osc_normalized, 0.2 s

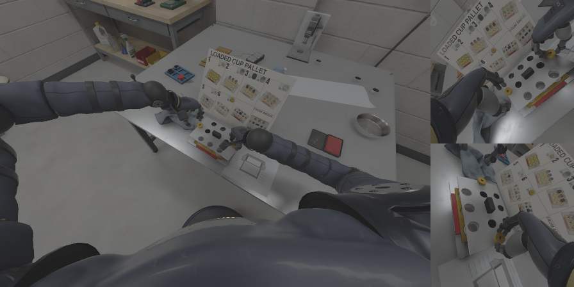R 420 -164 803, 1 1 -100, 100 2 1, 22, tips 14 27 124, 24 65 125, 6 64 125, -10 41 56, -22 41 51. L 525 -1 879, 0 0 -100, -56 83 0, 37, tips 15 -21 124, 24 -73 126, 6 -73 125, -10 -40 66, -21 -39 60. Base. Camera 117 -13 1356, 51 -10 -86, -19 -98 0

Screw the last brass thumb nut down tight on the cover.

[0.000, -0.001, 0.003, 0.002, -0.005, -0.313, 0.84, 0.000, -0.007, 0.003, 0.000, 0.000, 0.000, 0.001, 0.006, 0.006, -0.006, 0.007, -0.002, 0.000, 0.000, 0.000, 0.000, 0.000, 0.000, 0.000, 0.000, 0.000, 0.23, 0.000, 0.000, 0.000, 0.000, 0.000, 0.000, 0.000, 0.000, 0.000, 0.000, 0.000, 0.000, 0.000, 0.000, 0.000, 0.000, 0.000, 0.000]
